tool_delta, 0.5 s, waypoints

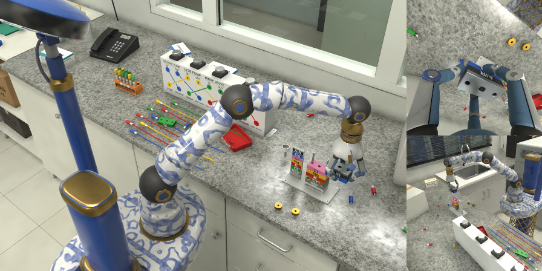R 385 982 964, 1 100 0, -77 0 64, 38, tips 0 -27 146, 24 13 146, -22 13 146. Base. Camera 2036, -3 64 77, 100 5 0

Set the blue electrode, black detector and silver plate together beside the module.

R520463594500500500485t500515494i480490491m520491490 B500500500
